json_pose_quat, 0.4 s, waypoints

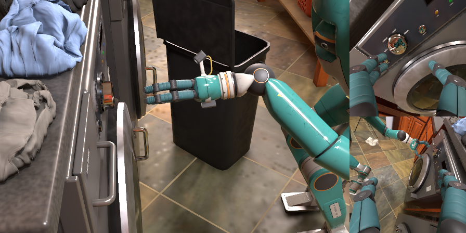R 499 -170 1037, 3 84 -55, 90 22 37, 126, tips 0 -75 146, 12 74 147, -12 74 147. L 641 264 861, 99 -2 -13, -11 -74 -67, 88, tips 0 53 146, 12 -52 147, -12 -52 147. Camera 665 1019 1385, -7 -79 -61, -99 10 -2
{"right": {"position": [0.499, -0.170, 1.037], "rotation": [0.243, -0.475, -0.741, -0.408], "gripper": 0.126, "thumb": [0.000, -0.075, 0.146], "index": [0.012, 0.074, 0.147], "middle": [-0.012, 0.074, 0.147]}, "left": {"position": [0.641, 0.264, 0.861], "rotation": [0.230, -0.699, 0.279, -0.617], "gripper": 0.088, "thumb": [0.000, 0.053, 0.146], "index": [0.012, -0.052, 0.147], "middle": [-0.012, -0.052, 0.147]}}

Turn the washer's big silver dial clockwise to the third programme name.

{"left": {"position": [0.667, 0.281, 0.883], "rotation": [0.258, -0.662, 0.258, -0.655], "index": [0.012, -0.052, 0.146]}}
